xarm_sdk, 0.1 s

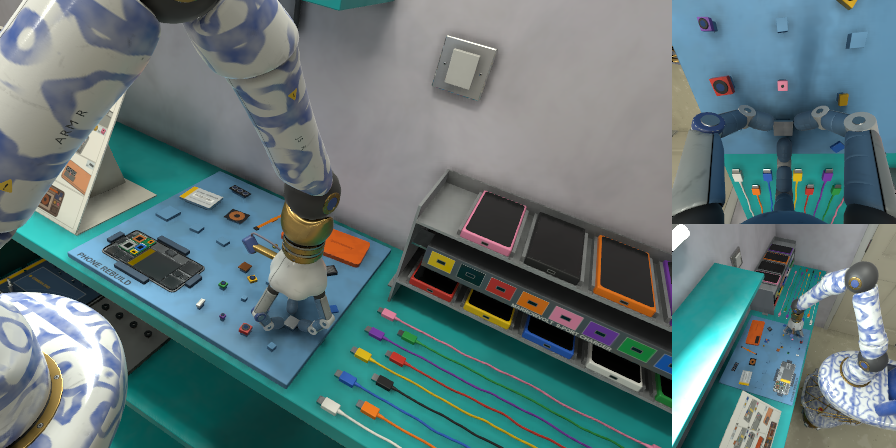R 416 -170 820, 0 1 -100, 86 -51 0, 27, tips 0 -21 132, 18 10 133, -19 11 132. Base. Camera -34 -390 1375, 76 30 -57, 47 -87 17
arm.set_servo_cartesian([415.6, -169.8, 820.2, -179.9, -0.3, 59.6])
arm.set_gripper_position(161)
arm.move_thumb(0.0, -21.3, 132.3)
arm.move_index(18.2, 10.3, 132.7)
arm.move_middle(-18.9, 11.3, 132.2)
base.move(0.0, 0.0, 0.0)

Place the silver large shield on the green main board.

arm.set_servo_cartesian([415.0, -169.8, 820.2, -179.9, -0.3, 59.5])
arm.set_gripper_position(117)
arm.move_thumb(0.0, -18.3, 132.3)
arm.move_index(13.2, 8.3, 132.7)
arm.move_middle(-14.9, 8.3, 132.2)
base.move(-0.1, 0.1, 0.0)
